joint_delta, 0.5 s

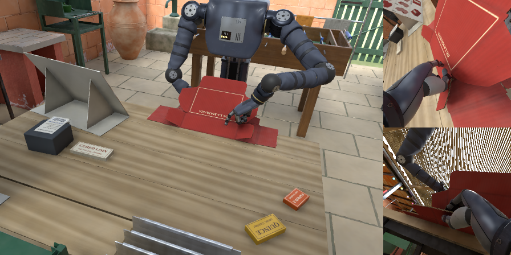R joints 25 12 -108 70 -116 -87 141, 334 110 783, 74 67 0, -1 1 100, 0, tips 14 39 124, 18 51 124, 3 51 125, -12 51 121, -29 50 109. L joints 52 44 -60 95 82 -72 -44, 504 173 827, 0 16 -99, -10 98 16, 0, tips 33 -78 94, 22 -122 114, 6 -41 64, -9 -37 59, -22 -38 55. Torso joints 674. Base. Camera 1536 272 1422, -81 -26 -52, -33 94 5

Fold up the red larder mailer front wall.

R499498502496503497505500t502527487i502487495m501492496r501497499l502496499 L503494487494487486497500t500501500i513523510m500500500r500500500l500500500 B500500500
